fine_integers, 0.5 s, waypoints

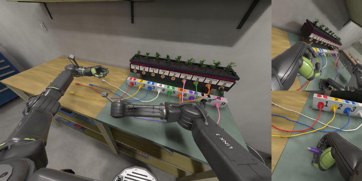R 437 198 -3, 8 43 -90, 93 -37 -10, 8, tips 18 30 106, 18 63 106, 7 43 74, -10 40 66, -21 39 59. L 563 309 175, -34 -92 -21, -94 35 -1, 9, tips 18 -30 106, 18 -64 108, 6 -43 74, -10 -40 66, -21 -39 59. Base. Camera 105 19 504, 72 14 -68, 20 -98 0
43723,19751,-312,-23147,-15349,-4433,824,1767,3005,10618,1803,6335,10637,658,4322,7375,-980,4012,6597,-2107,3932,5934,56307,30906,17498,10557,-15451,8683,910,1802,-2979,10587,1753,-6431,10788,588,-4348,7399,-989,-3987,6618,-2126,-3876,5926,0,0,0

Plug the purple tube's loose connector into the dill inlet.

43530,19765,-628,-23150,-15312,-4330,375,1773,3103,10639,1831,6081,10802,657,4330,7392,-985,4003,6596,-2074,3939,5898,56313,30916,17496,10555,-15449,8681,948,1800,-2980,10587,1732,-6407,10784,577,-4355,7399,-993,-3978,6615,-2100,-3878,5927,5,5,2
